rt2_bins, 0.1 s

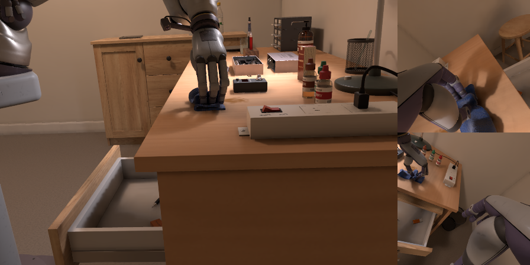R 477 137 960, 0 0 -100, 80 60 0, 106, tips 16 -12 136, 28 115 137, 5 116 138, -18 116 134. L 511 520 768, 3 -1 -100, -92 40 -3, 7, tips 18 -46 131, 24 -68 136, 6 -71 135, -14 -73 134. Camera 1140 126 942, -81 48 -32, 52 85 -5

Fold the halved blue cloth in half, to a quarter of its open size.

0 128 128 128 128 128 128 0 128 128 128 128 128 128 128 128 128 128 128 128 129 127 128 128 128 128 255 128 129 128 128 128 128 128 128 128 128 129 128
